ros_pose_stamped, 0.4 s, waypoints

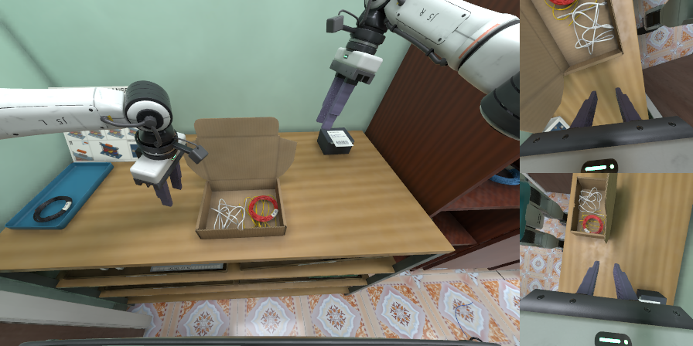R 589 -181 272, -13 24 -96, 99 5 -12, 34. L 429 239 149, 5 24 -97, -99 15 -2, 44. Base. Head 0 47. Camera 150 0 531, 68 0 -73, 0 -100 0
right_pose: {position: {x: 0.5886, y: -0.1809, z: 0.2721}, orientation: {x: -0.688, y: -0.713, z: -0.041, w: 0.128}}
right_gripper: {position: 0.0343}
left_pose: {position: {x: 0.4291, y: 0.2385, z: 0.1487}, orientation: {x: -0.650, y: 0.750, z: 0.073, w: 0.098}}
left_gripper: {position: 0.0444}
base: {forward: 0.0000, left: 0.0000, turn_left: 0.000}
head: {pan: 0.001, tilt: 0.821}

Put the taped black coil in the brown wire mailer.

right_pose: {position: {x: 0.5885, y: -0.1809, z: 0.2721}, orientation: {x: -0.688, y: -0.713, z: -0.041, w: 0.128}}
left_pose: {position: {x: 0.4472, y: 0.3838, z: 0.1538}, orientation: {x: -0.579, y: 0.815, z: 0.020, w: 0.026}}
head: {pan: 0.002, tilt: 0.819}
